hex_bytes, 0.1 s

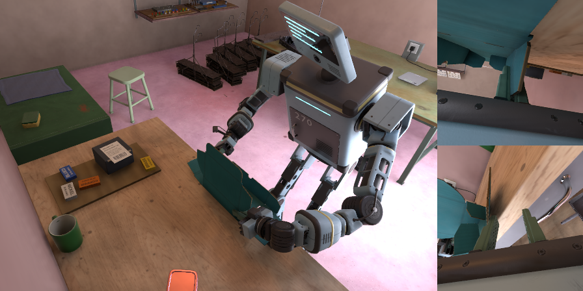R 18 878 975, -56 26 -78, -40 74 54, 41. L 108 831 658, -58 40 71, -78 -1 -63, 2. Base. Camera 1772, 3 63 78, 100 -5 0

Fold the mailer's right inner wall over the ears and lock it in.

7E57698158498968F79FD800800800800800800FFF800800800
